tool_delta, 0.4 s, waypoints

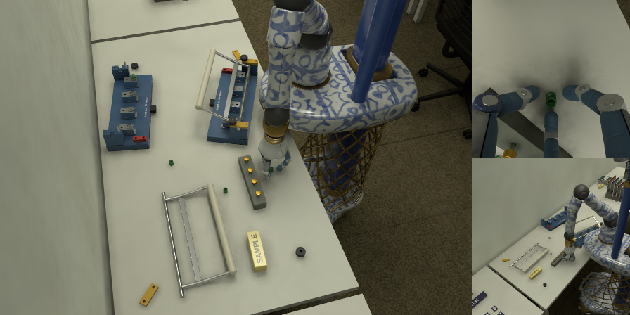R 110 1138 860, 0 100 0, 57 0 -82, 33, tips 0 -25 147, 21 13 147, -21 12 146. Base. Camera 1158, 0 78 62, 100 0 0

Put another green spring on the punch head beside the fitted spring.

R500500500500500500491t500505500i495497500m504498500 B500500500
